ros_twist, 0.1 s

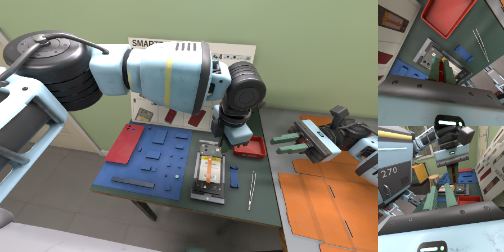R 477 -191 111, -32 95 0, 95 32 0, 20. L 480 -52 69, 0 0 -100, -91 -42 0, 10. Base. Head 9 49. Camera 222 12 439, 65 10 -75, 15 -99 0

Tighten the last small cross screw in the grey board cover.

right_twist: {linear: {x: 0.000, y: 0.000, z: 0.000}, angular: {x: 0.00, y: 0.00, z: 0.00}}
right_gripper: {position: 0.020}
left_twist: {linear: {x: 0.001, y: 0.001, z: 0.012}, angular: {x: -0.01, y: 0.00, z: 1.45}}
left_gripper: {position: 0.000}
cmd_vel: {linear: {x: 0.000, y: 0.000}, angular: {z: 0.00}}
head: {pan: 0.00, tilt: 0.00}
